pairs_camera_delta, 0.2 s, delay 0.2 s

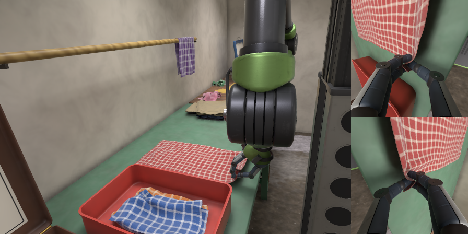R 317 134 957, -46 70 54, -76 -63 16, 0, tips 0 -4 144, 12 5 148, -12 5 147. L 221 206 782, -46 70 54, 76 62 -16, 0, tips 0 3 144, 12 -4 147, -12 -4 147. Base. Camera 521, -10 -94 -33

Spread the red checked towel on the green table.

R: position x=+23 y=+16 z=-6 rotation rx=-2.0 ry=+1.5 rz=-3.4 grip=+1 thumb thumb_x=+0 thumb_y=+29 thumb_z=-19 index index_x=+0 index_y=-28 index_z=-17 middle middle_x=+0 middle_y=-25 middle_z=-15 | L: position x=+22 y=+17 z=-6 rotation rx=-1.8 ry=+1.3 rz=-3.1 thumb thumb_x=+0 thumb_y=-29 thumb_z=-20 index index_x=+0 index_y=+24 index_z=-14 middle middle_x=+0 middle_y=+25 middle_z=-15 | base forward=+0 left=+0 turn_left=+0.0
